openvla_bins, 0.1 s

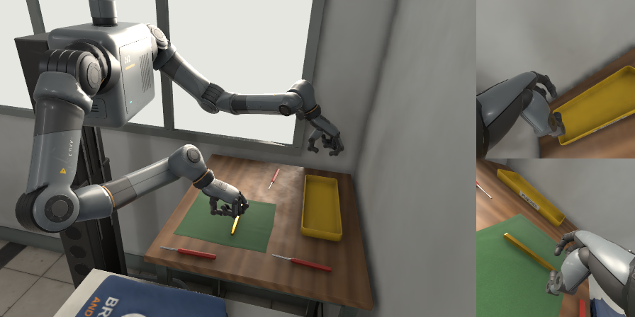R -27 172 950, 5 89 46, 98 3 -17, 19, tips 17 22 107, 26 71 109, 6 44 74, -13 40 66. L 290 -16 1075, -5 88 48, -98 -12 12, 19, tips 17 -22 108, 26 -71 109, 6 -44 75, -13 -40 67. Base. Camera 651, 5 -88 -47

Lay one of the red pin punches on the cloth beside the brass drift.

125 130 123 129 115 124 50 128 128 128 128 128 128 128 128 128 128 128 128 128 128 128 128 128 128 52 128 128 128 128 128 128 128 128 128 128 128 128 128 128 128
